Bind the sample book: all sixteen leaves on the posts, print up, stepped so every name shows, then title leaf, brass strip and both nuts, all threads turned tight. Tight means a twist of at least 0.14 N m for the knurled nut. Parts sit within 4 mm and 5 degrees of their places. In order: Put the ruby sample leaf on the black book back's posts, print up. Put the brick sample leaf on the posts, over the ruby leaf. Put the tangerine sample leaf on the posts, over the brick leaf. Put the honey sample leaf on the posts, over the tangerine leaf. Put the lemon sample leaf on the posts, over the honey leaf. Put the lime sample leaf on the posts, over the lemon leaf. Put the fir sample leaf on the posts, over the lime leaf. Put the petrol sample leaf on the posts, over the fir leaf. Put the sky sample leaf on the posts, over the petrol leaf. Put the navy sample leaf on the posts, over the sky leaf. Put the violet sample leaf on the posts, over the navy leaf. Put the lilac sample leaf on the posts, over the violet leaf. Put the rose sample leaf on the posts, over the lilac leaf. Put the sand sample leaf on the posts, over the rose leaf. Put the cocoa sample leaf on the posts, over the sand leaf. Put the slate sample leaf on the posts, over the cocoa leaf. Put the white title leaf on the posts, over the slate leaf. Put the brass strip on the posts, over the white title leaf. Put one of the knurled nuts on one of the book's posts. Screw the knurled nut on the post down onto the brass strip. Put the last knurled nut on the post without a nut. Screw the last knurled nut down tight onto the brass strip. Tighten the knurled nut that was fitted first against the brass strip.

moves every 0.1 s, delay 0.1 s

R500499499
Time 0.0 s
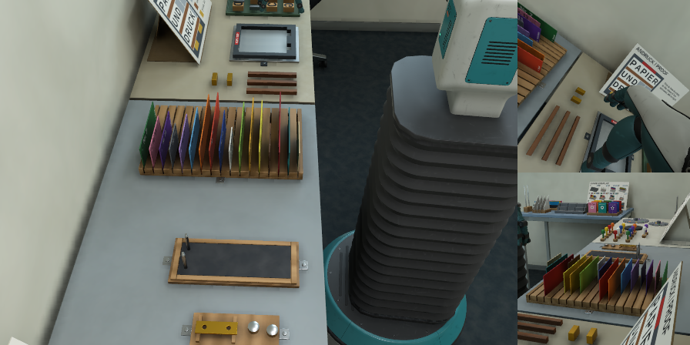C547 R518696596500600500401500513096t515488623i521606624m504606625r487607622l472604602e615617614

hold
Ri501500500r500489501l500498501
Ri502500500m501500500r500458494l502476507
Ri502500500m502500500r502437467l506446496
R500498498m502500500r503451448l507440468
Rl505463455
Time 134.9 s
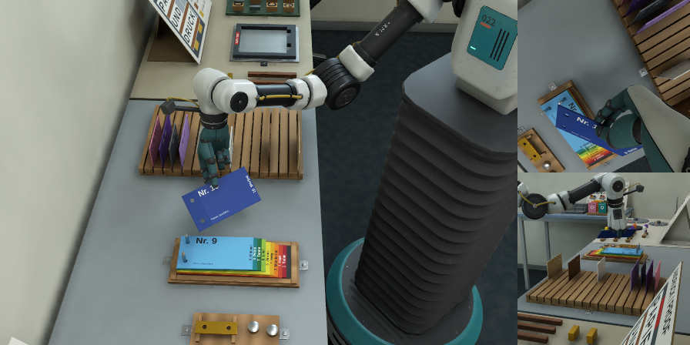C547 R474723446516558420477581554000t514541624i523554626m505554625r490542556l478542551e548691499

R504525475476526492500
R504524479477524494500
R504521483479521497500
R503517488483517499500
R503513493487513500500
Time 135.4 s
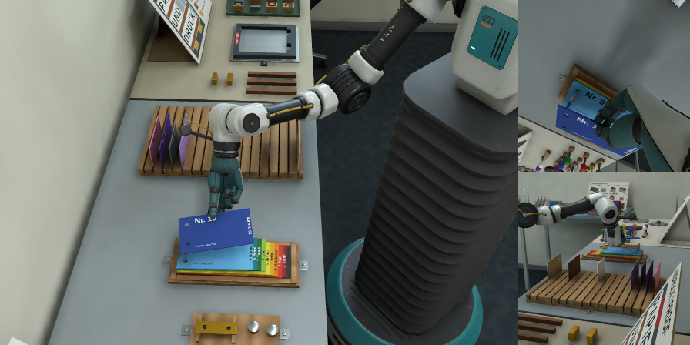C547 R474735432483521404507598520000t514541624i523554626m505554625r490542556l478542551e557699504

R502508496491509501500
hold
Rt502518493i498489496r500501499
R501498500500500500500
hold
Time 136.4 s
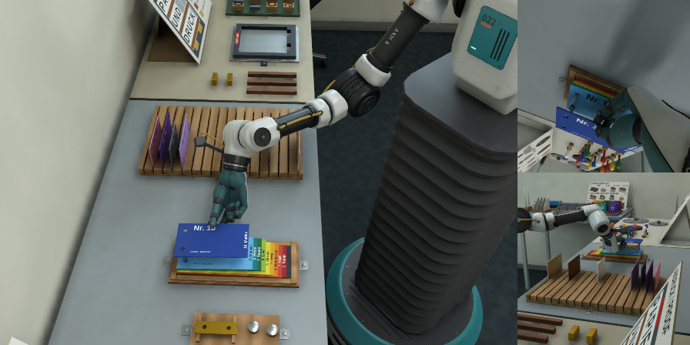C547 R474740430469508405508599506000t514541624i524553626m505554625r490543556l478542551e562703505

R501505500
R501505500
R502504500
R502504499
hold
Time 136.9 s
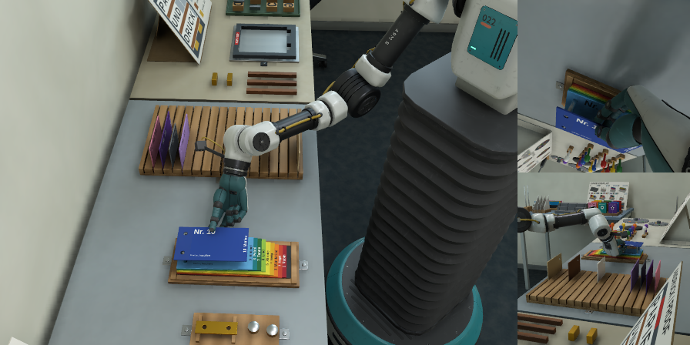C547 R473744430469508405508600506000t514541624i524553626m505554625r490543556l478542551e562703505

hold
hold
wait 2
R501498501
R502497501
hold
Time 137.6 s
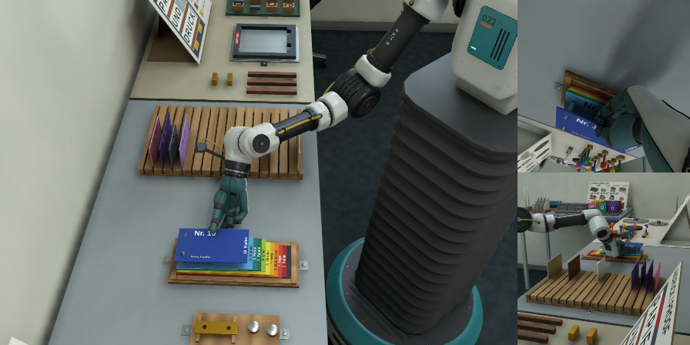C547 R474745430469508405508600506000t514541624i524553626m505554625r490543556l478542551e562703504

hold
hold
R501501500502500499500t501515494i497491496m500493497
R501502500505501497500t501513495i498492496m501494497
R501502499507501495500t501511496i498493497
R501500499508501495500t501511496i499494497m500495497
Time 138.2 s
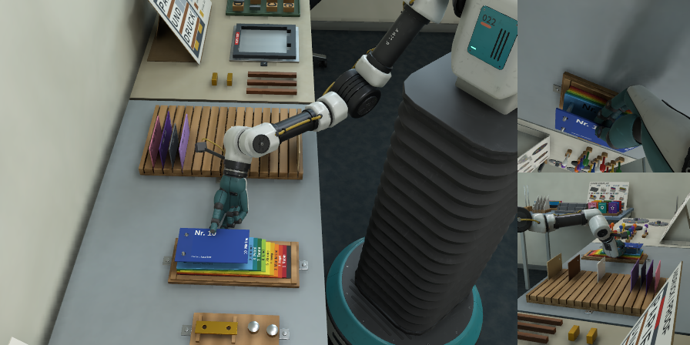C547 R474745430469511406510599509000t514540624i523553625m506554625r490543556l478542551e562702504

Rt501510496i499495498m499497498
R502499500502500499500t501510497m499497499
Ri499496499
Rt501509497
hold
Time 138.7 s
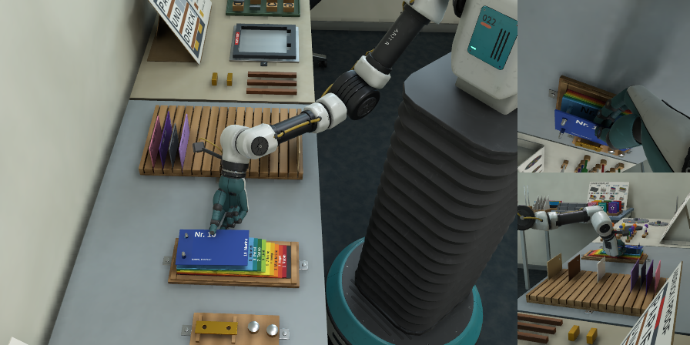C547 R474746430469520407515598516000t514540624i524553625m506554625r490543556l478542551e561701501

Rt500505499i499498499m500498499
R501497499t500501500i500500499m500501500
R501496500505500500500t500498500i500502500m500503500
R501495501513500500500t500496500i500504500m500505500
R501495502520500499500i500504500
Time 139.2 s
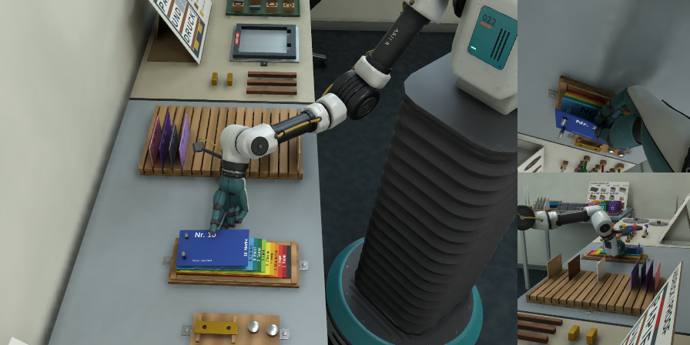C547 R474746430469522408515597518001t514538625i524554625m506555625r490543556l478542551e561701500

R501495502524500499500t500497500m500503500
R501495502526500499500
R501495503526500500500
R500491505522498500500
R499485509515493500500
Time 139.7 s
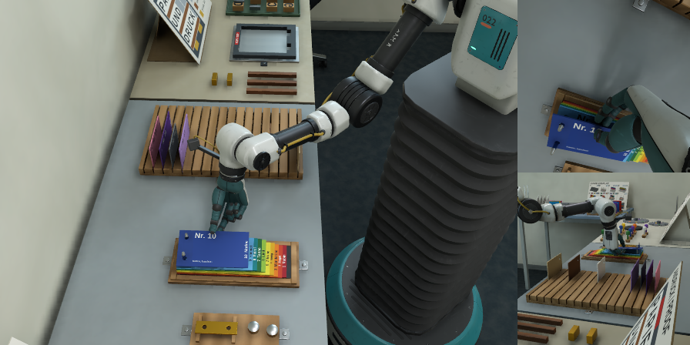C547 R474746432470557424517582555009t514534625i524558625m506560625r490543556l478542551e559696487

R494479516511488499500i500501500m500499500r500500501l500500501
R490475523511483499500t501500500r500499504l500500503
R485472529514479500500r500497505l500499503
R480471536516475501500r500498506l501498505
R475471543518472503500r500500504
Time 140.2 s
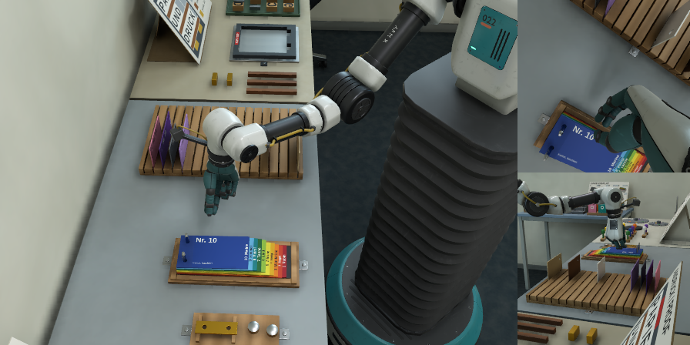C547 R470737442487575435501566576009t514534625i524559625m506559625r490541559l478541553e552689485

R472473548519470504500r500500504l500500503
R470476551519469506500r500500502l500500502
R468480553518469508500r500500502l500500502
R469486553517470510500r500500502
R470490553516469512500
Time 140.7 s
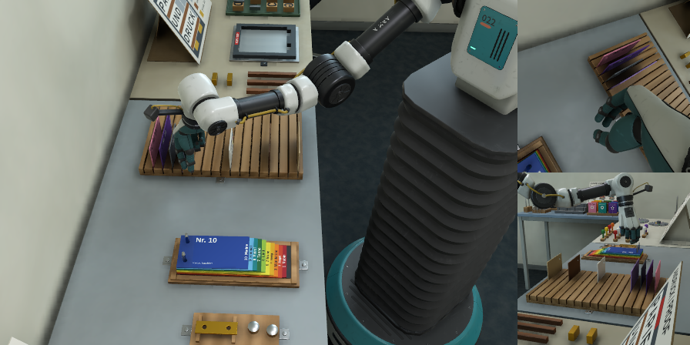C547 R456726468508592462454537581009t515534625i524559625m506559625r490540565l478540558e541682491

R473495551514469514500l501499501
R474500550513469515500
R478505547511469516500
R482510542509470516500
R488513536507472516500
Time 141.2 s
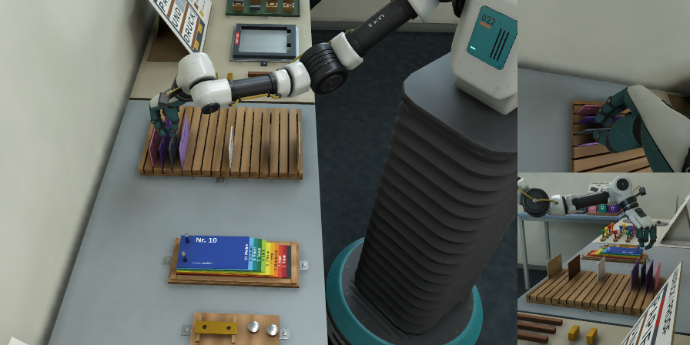C547 R441725496499599489412504548009t515534625i524559625m506559625r490540566l479539560e541687510

R493514528504476514500
R497513520502480512500
R500511514501484510500
R502508508500489507500
hold
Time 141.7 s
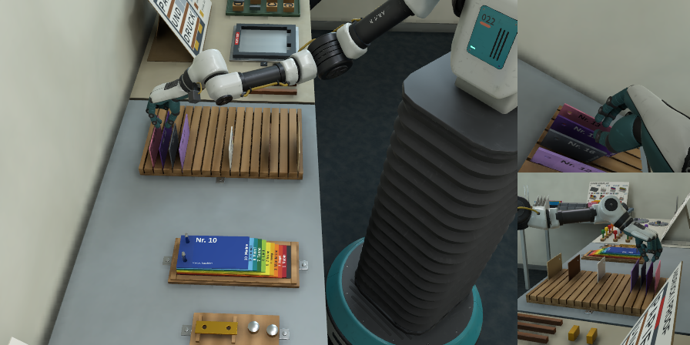C547 R436732510480598494402481509009t515534625i524559625m506559625r490540566l479539560e548693530

R502499500
hold
R501498500500500500500
hold
hold
R501502499
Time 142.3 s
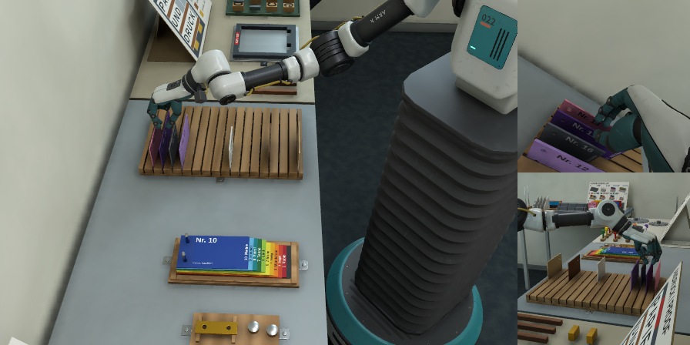C547 R436733511478597492403478505009t515534625i524559625m506559625r490540566l479539560e549693533

R501506499
R502509499
R502509499
R502509499
R501506500
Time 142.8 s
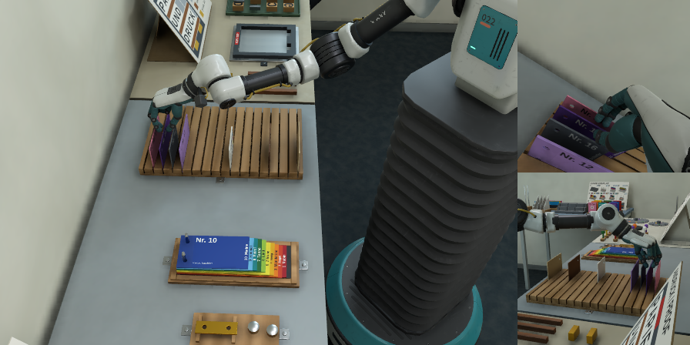C547 R436737511478597492403478505009t515534625i524559625m506559625r490540566l479539560e550693531

R501502500
R502500500
hold
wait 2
Rt500505500i500496500m500496500
hold
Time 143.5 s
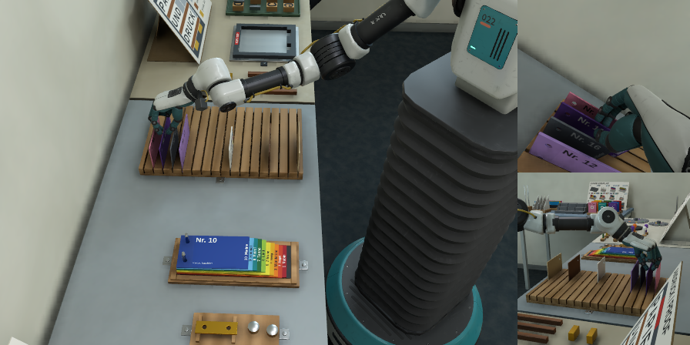C547 R436739511477597492403478505008t515536624i524559625m506559625r490540566l479539560e550694530

Rt500505500i500496500m500496500
Rt500505500i500495500m500495500
Rt500502500i500499500m500499500
Rt501509497i499497498m500497498r500500499l500500499
Rt502516493i498494497m499494496r500500497l500500497
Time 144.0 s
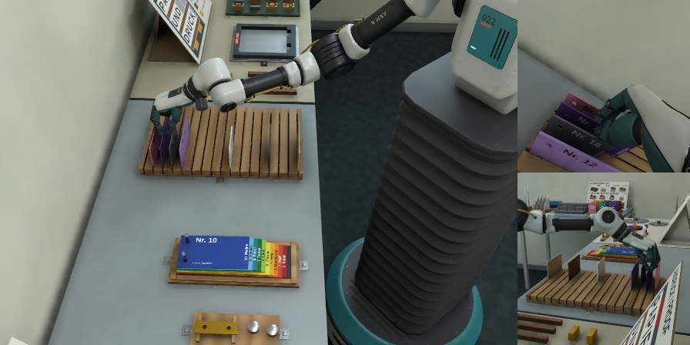C547 R436739511477597492403478505000t515540625i524555626m506555626r490540566l479539560e550694530

Rt502521491i498490496m499491495l501500497
R501493500t502519492i498490496r500500497
R501483500m500490495r500500497l501501497
R500471497500500498500i497490496r500500497
R499461490500500492500r500500497l500500498
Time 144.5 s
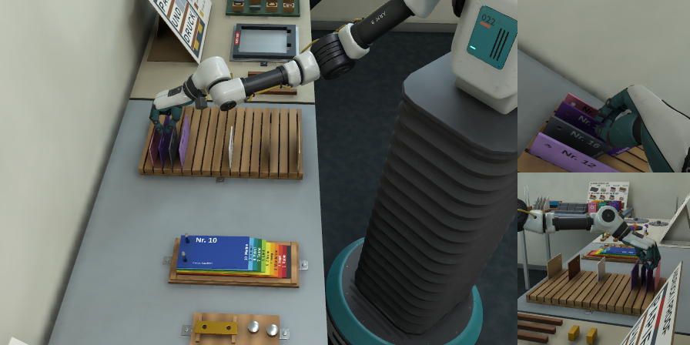C547 R436737511478597492403478505000t515542624i524555625m506555625r490540562l479539556e550693531

R498458477500499488500r500500497l500500498
R497459460499499487500
R499466448499504488500
R502471445500511489500r500501498l500501498
R509478449499519488500
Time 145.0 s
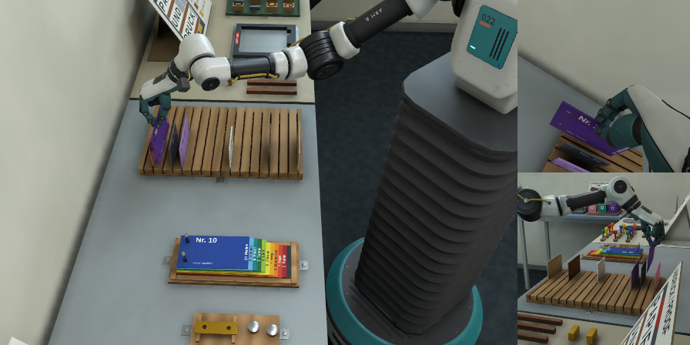C547 R435719497495599491400496507000t515542624i523555625m507555625r490540559l479540553e540686518

R518486457498526486500
R527493463496530484500r499501499l500501499
R532498465494531482500
R534502464491531481500
R535506463488530481500r500502499
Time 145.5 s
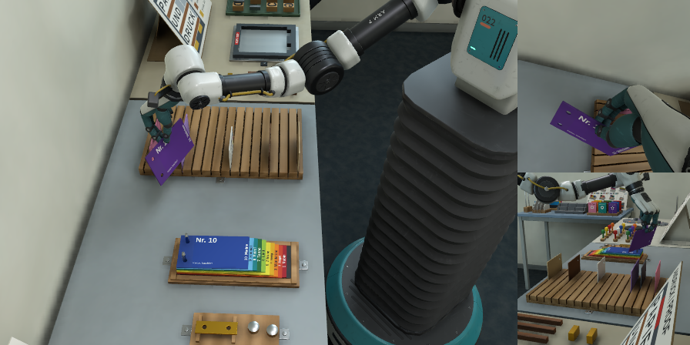C547 R445713474516597482415523548000t515542624i523555625m507555625r490541557l478541551e536675493

R535510464485529482500
R534513464483528482500
R533517465481528483500
R530519467478526485500
R526523468475525487500
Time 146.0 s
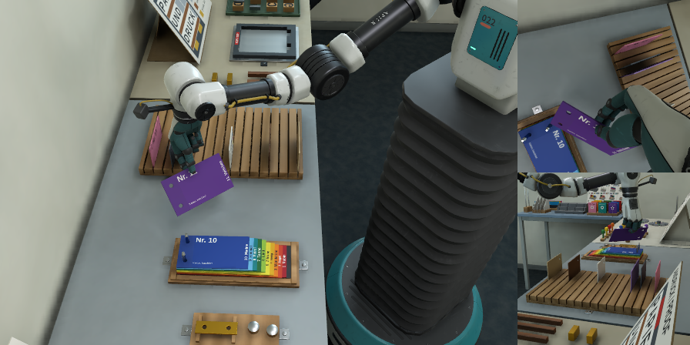C547 R462719453526580446461560570000t515542624i523555625m507555625r490543556l478541551e537674486

R522525470473524488500
R519527473472523490500
R515526476471521493500
R511525480472519495500
R507522485474516497500
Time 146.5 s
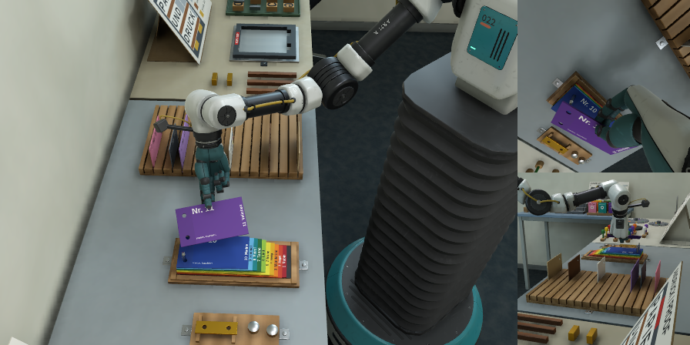C547 R472730436507542410500591542000t515542624i523555625m507555625r490543556l478541551e546689496

R504518490478513498500
R503514494482511500500
R502509497487507500500
hold
R500500501498501501500
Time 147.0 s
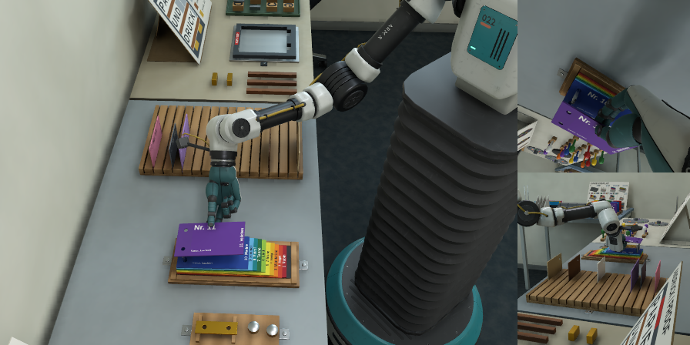C547 R473738430488508401509599507000t515542624i523555625m507555625r490543556l478541551e553697504

R501499501
hold
hold
R502502501502501502500
R501505501503501504500
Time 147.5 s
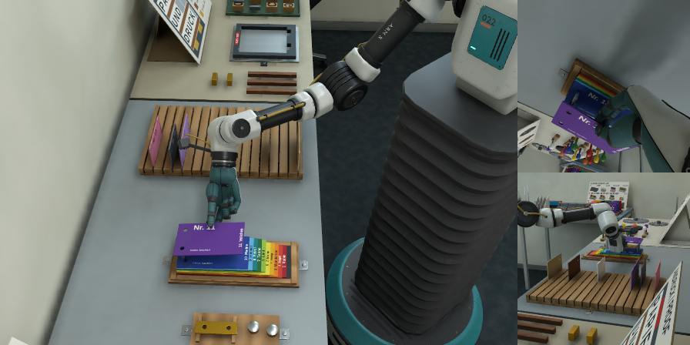C547 R473739430487507401508600506000t515542624i523555625m507555625r490543556l478541551e554697505

R502506500
R501505500501500501500
R501505500
R501504499
R501504500
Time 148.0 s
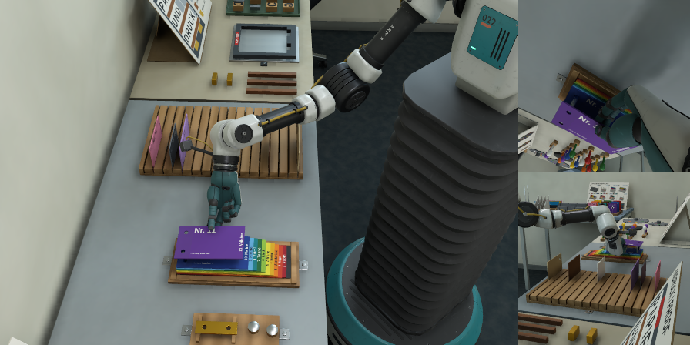C547 R473742431486509401505599509000t515542624i523555625m507555625r490543556l478541551e555698504

R501503500
R501501500
hold
hold
hold
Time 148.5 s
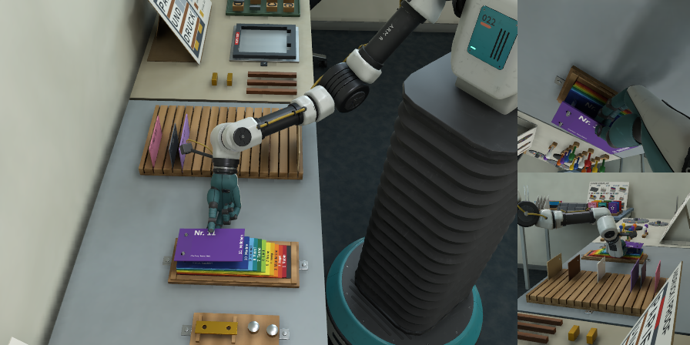C547 R473744430486509401505600509000t515542624i523555625m507555625r490543556l478541551e554698503

R502500500505500499500t502515494i499493498m498492496
R502502499509500498500t501513495i500494498m498493496
R501501498510500498500t501511496m499494497
R502501499508500498500t501510496i499495498m500495498
R502501500505500498500i499496499m500497499
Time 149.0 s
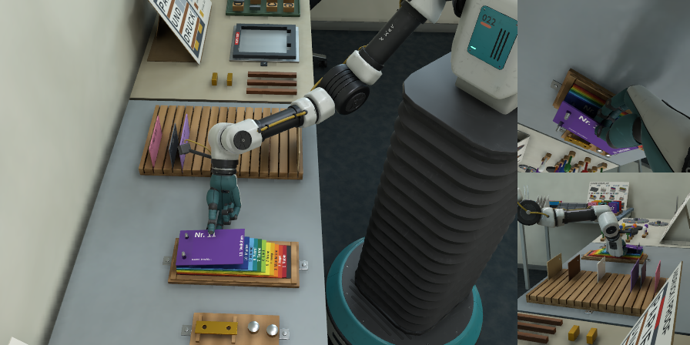C547 R473746430487520403507598519000t515541624i524554625m506553624r490543556l478541551e554697500

Rt501511497i499497499
Rt501510497m500498499
hold
Rm500499499
hold
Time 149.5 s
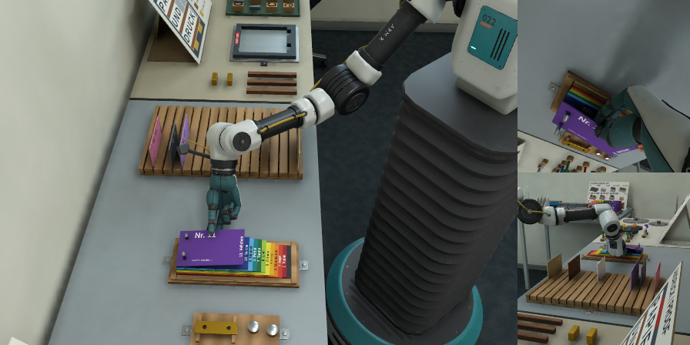C547 R473746430487523404509597522000t515540625i524554625m506553625r490543556l478541551e553696499

hold
R502497499t500505498i500498499
R502495500502500500500t500501500i500499500m500499500
R502495501509500500500t500498500i500502500m500501500
R501495502517500500500t500496500i500504500m500503500
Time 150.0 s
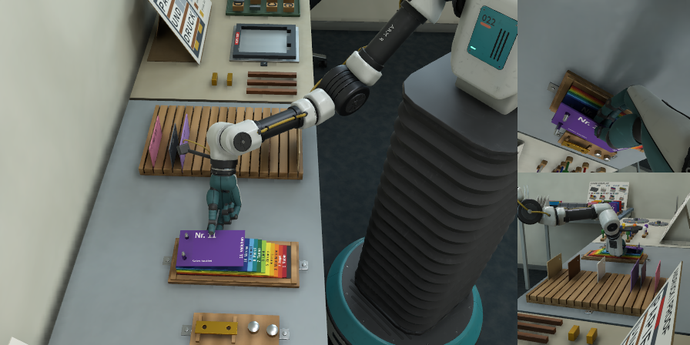C547 R473746431487526404509596525001t515539625i524555625m506555625r490543556l478541551e553696499

R501495502523500500500t500496500i500505500m500504500
R501495502525500499500i500502500m500503500
R501496502526501499500
R501494504524500499500
R500488508518495500500
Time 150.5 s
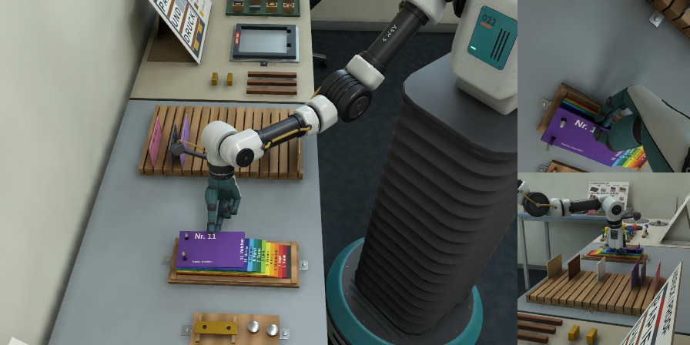C547 R473746433488562422511579561009t515535625i524559625m506559625r490543556l478541551e552690486

R498480514513489501500t500499500m500499500r500499501l500499501
R495475522511483501500r500499502
R491471529512479502500r500498506l500499504
R486469539515474504500i500501500r500499504
R482468546517471506500m500501500l501499506
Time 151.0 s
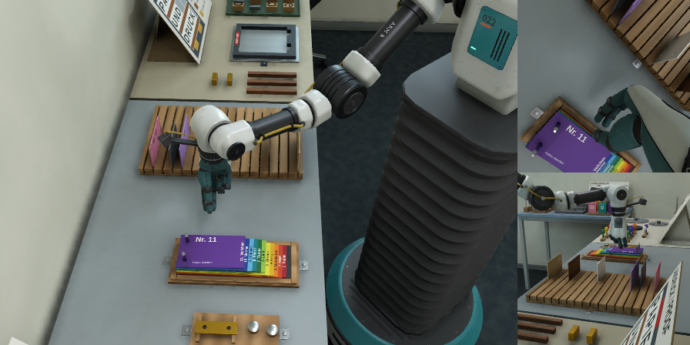C547 R470736444505579439490561578009t515534625i524558625m506558625r490541560l478540553e548684483

R480471553517469508500r500498503
R479475557517468510500r500498503l501499504
R479481560517468513500r500499503l500500502
R479486559515468515500r500500502
R481494557513468516500
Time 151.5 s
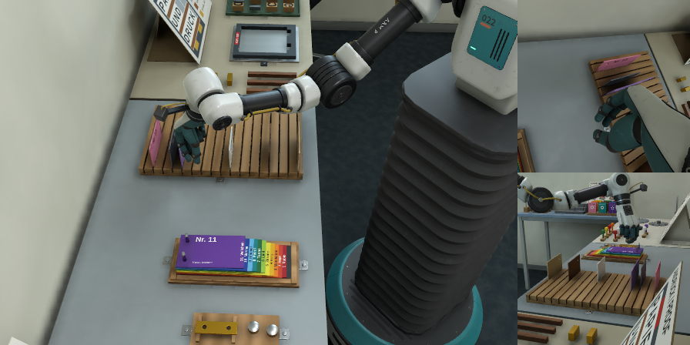C547 R459724474514595472438531572010t515534625i524559625m506559625r490539564l479539559e544686494

R483500555512468517500r500501501
R486507551510469519500r500501501
R489511547508470519500
R494513538506473518500
R497514529503477516500
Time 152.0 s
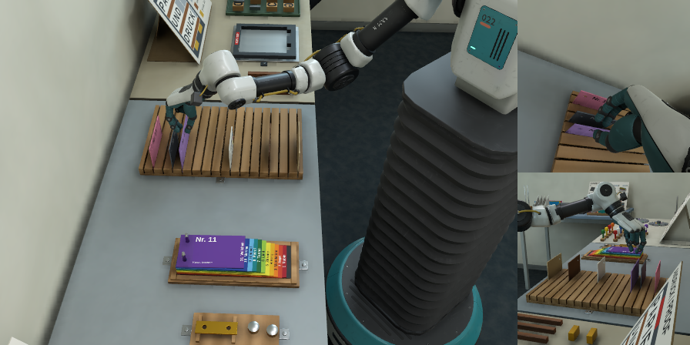C547 R450727502493600494405495530010t515534625i524559625m506559625r490540566l478539559e551696523

R500514520501482513500
R501511513500486510500
R502506506500492506500
hold
hold
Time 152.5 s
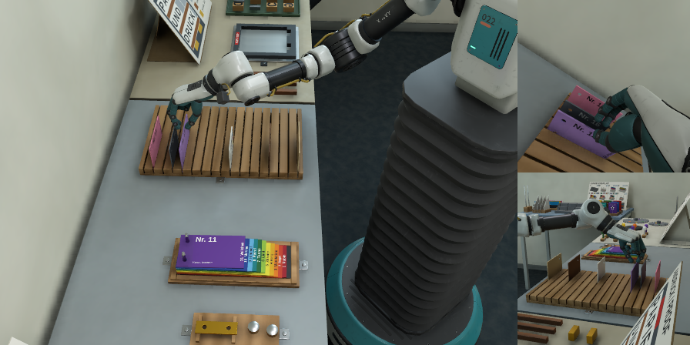C547 R449733510477597492403477504010t515534625i524559625m506559625r490540566l478539559e559697542

hold
hold
hold
R501499499
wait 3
R501503499
R501507499
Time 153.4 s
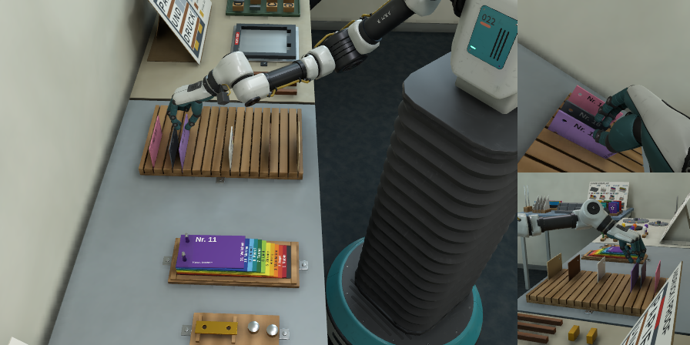C547 R449733510477597492403477505010t515534625i524559625m506559625r490540566l478539559e559697542

R501509499
R501509500
R501508500
R501506500
R501503499
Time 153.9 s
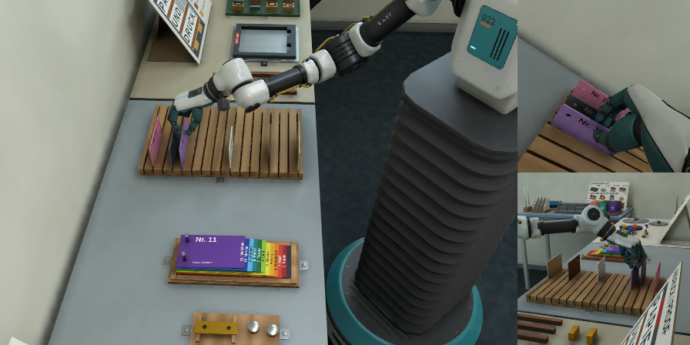C547 R449739510477597492403477505010t515534625i524559625m506559625r490540566l478539559e560698540

R501500499
hold
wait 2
Rt500507499i500495500m500495500
hold
Rt500506500i500495500m500495500
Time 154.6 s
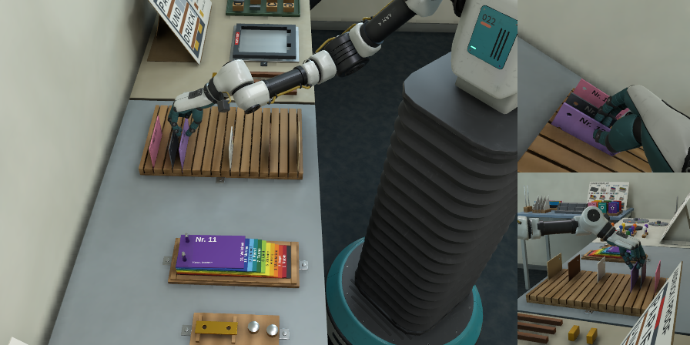C547 R449739510477597492403477505008t515536625i524558625m506559625r490540566l478539559e560698540

Ri500495500m500495500
Rt500502499i499498499m500498499
Rt501510495i498495497m499496497r500500498l501500499
Rt502518492i498492496m499493495r500500497l501500497
Rt503520492i498491497m499492496r500500497
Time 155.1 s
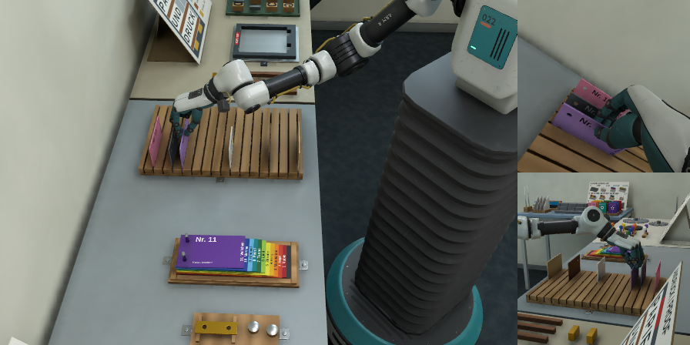C547 R449739510477597492403477505000t515540624i524554625m506554625r490540565l479539559e560698540

R501496499t502518493i498491497r500500497l501500497
R501488499r500500497
R501478499500500499500r500500497l500500498
R499467494500500494500r500500497l500500498
R498460486500500490500
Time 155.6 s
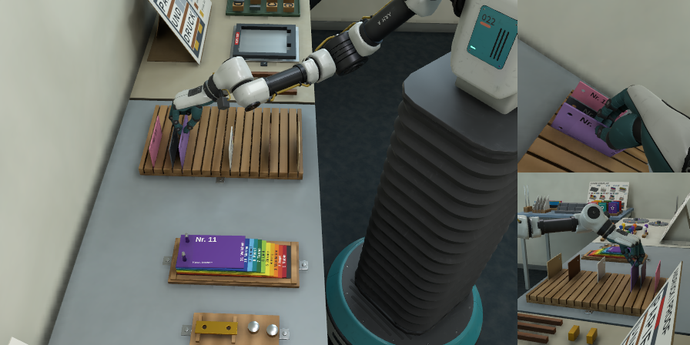C547 R449736509478597492403478505000t515541624i524554625m506554625r490540560l479539555e560698541

R497458469500500488500i498491496r500501498l500501498
R498462455500501487500
R499468445499506488500
R501475446499512488500r499501498l500501499
R507483452498521486500
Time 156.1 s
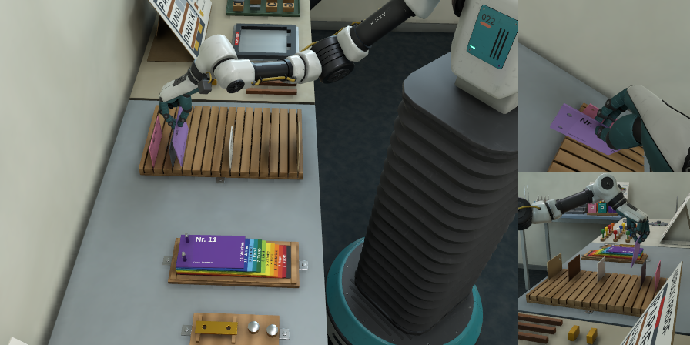C547 R448718493497600491400498508000t515541624i524554625m506554625r491541558l479540552e547693523

R513489459497527483500
R518496464495530481500r500502499l500501499
R521499465493530480500
R522504465491529480500
R522507465488528481500
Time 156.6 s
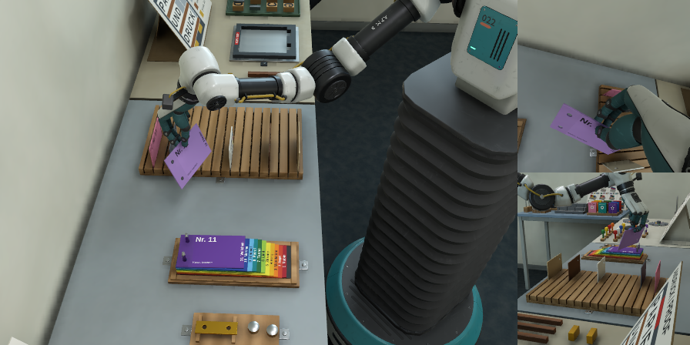C547 R455714471521595479418529550000t515541624i524554625m506554625r490543556l478542551e540682494

R522510466485528482500
R522513466483528483500
R520516467481527484500
R519520467479526485500
R517522469477525488500
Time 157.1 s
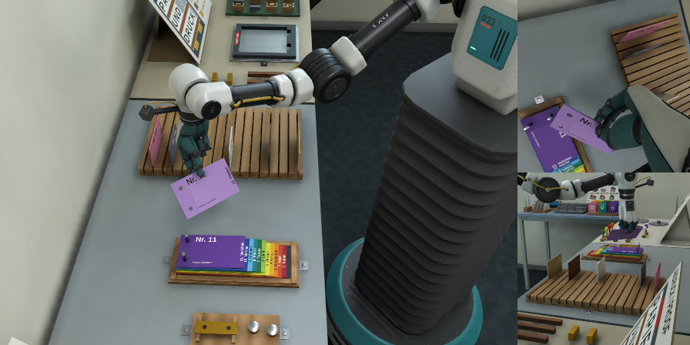C547 R466720451529576441464565567000t515541624i524554625m506554625r490543556l478542551e539677488

R514524471475525490500
R512525475473524492500
R509525479473522494500
R507523483475519496500
R504519487478516498500
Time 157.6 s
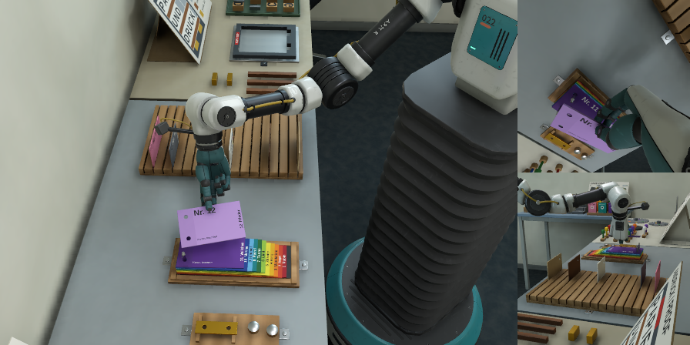C547 R472732435507538408502592538000t515541624i524554625m506554625r490543556l478542551e546690497

R503515491482513500500
R502512495486510501500
R501505498492506501500
hold
R501498500
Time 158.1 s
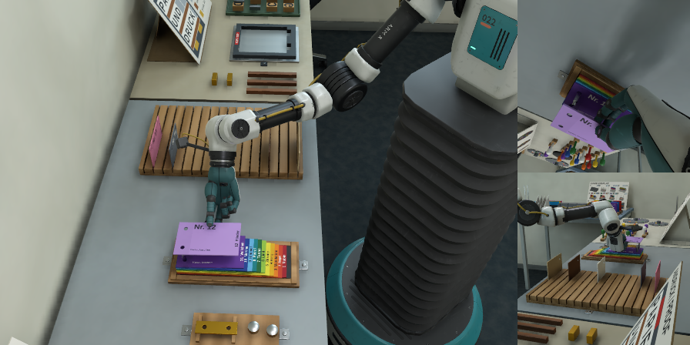C547 R472739430487511401509599510000t515541624i524554625m506554625r490543556l478542551e553697504

hold
hold
hold
R501498500502499500500
R500499500504499499500
R500500500504499499500
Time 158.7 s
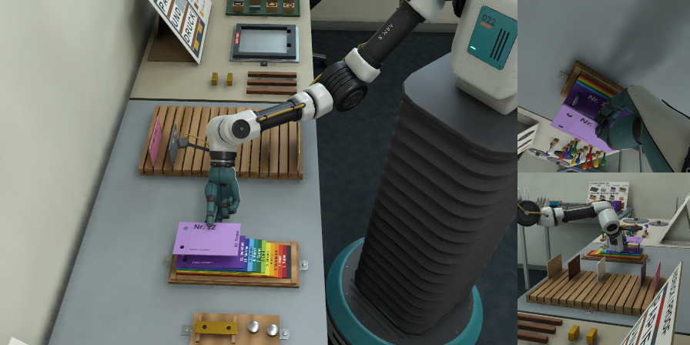C547 R472739430487511401509599510000t515541624i524554625m506554625r490543556l478542551e553697503

R501502500504499499500
R501504500
R501505500
R501505500
R502505500
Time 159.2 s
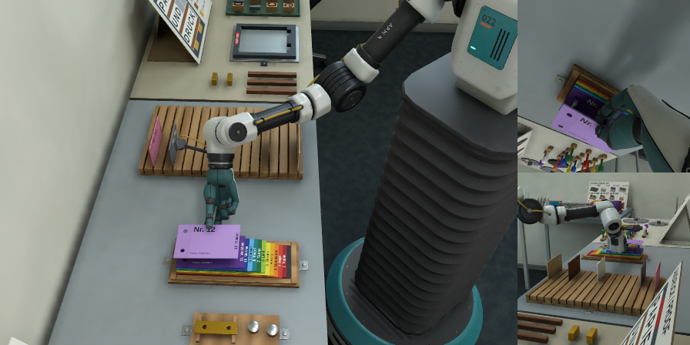C547 R472741430489517402510598516000t515541624i524554625m506554625r490543556l478542551e552695501

R502505499
R502506499
hold
hold
hold
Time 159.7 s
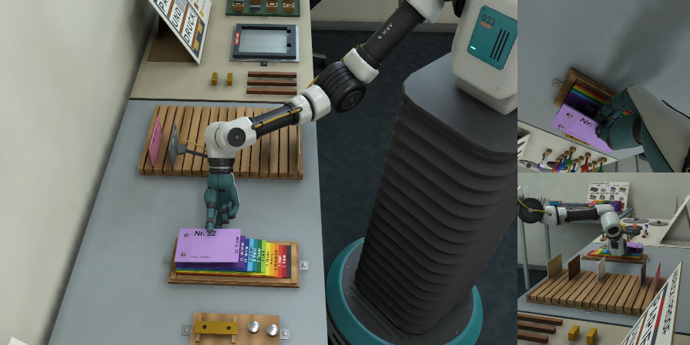C547 R472744430489516402510598515000t515541624i524554625m506554625r490543556l478542551e551695500

hold
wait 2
R501500500503500499500t502514494i498493497m500493496
R501501500506501498500t501512496m500494497
R502500500508501498500t501510496i498494498m500495498
R502500501507501498500t501510497i499495499m500497499
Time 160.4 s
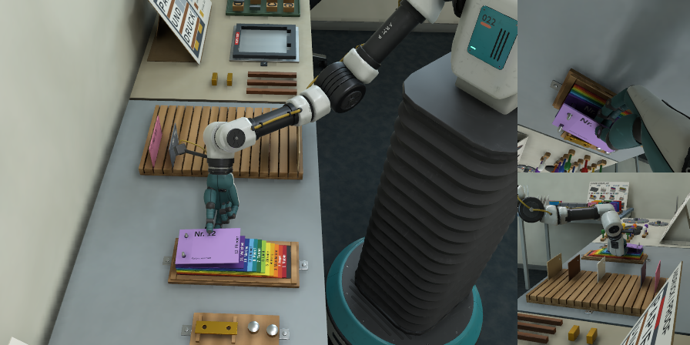C547 R472745430489520403511597519000t514540624i524553625m506553624r490543556l478542551e551694499

Rt501510497i499496499m500498499
Rt501509497
R502499500501500500500i499497498m500498499
hold
Rm500498499
